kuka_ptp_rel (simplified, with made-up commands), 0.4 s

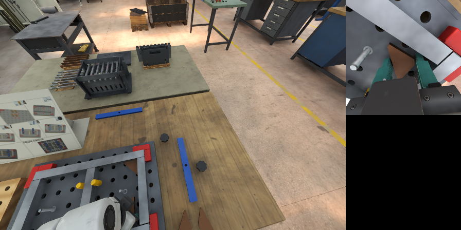R joints -119 80 112 108 -73 -73 51, 497 340 24, 0 0 -100, -70 -71 0, 48. Torso joints 522. Base. Head -12 55. Camera 513 180 543, 56 -12 -82, -21 -98 0

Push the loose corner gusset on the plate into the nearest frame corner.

PTP_REL {A1 3.13, A2 0.93, A3 -3.23, A4 -4.04, A5 -3.19, A6 -1.62, A7 2.03}
GRIP(47.5)
